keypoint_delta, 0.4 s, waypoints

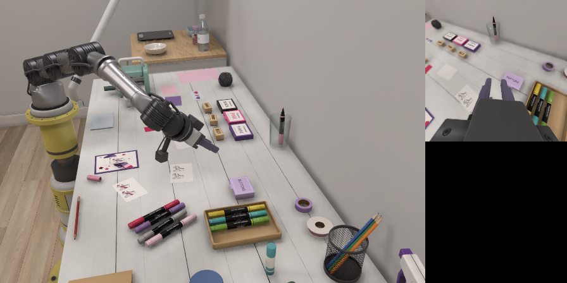R -21 542 891, 47 69 56, 64 17 -75, 22. Camera 702, -1 51 86, 100 3 0

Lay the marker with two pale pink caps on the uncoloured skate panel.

R412546396505522472511504475
